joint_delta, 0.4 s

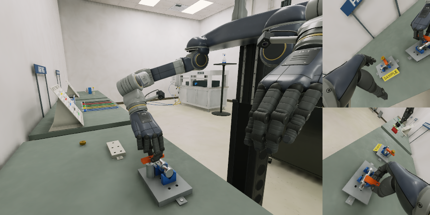R joints 11 73 -87 67 100 -59 -45, 483 87 935, -3 -1 -100, -6 100 -1, 14, tips 15 32 124, 23 60 125, 7 61 125, -10 43 56, -22 42 51. L joints -93 -54 128 124 62 -102 11, 374 359 1078, 0 0 -100, -100 0 0, 96, tips 15 12 123, 21 -106 124, 4 -106 125, -13 -107 122, -28 -104 102. Torso joints 626. Base. Camera 660 497 1178, -44 -87 -21, -89 46 -2

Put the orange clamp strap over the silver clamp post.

R498490499494495505493486t501510497i500496499m500496498r500500500l501499501 B500500500
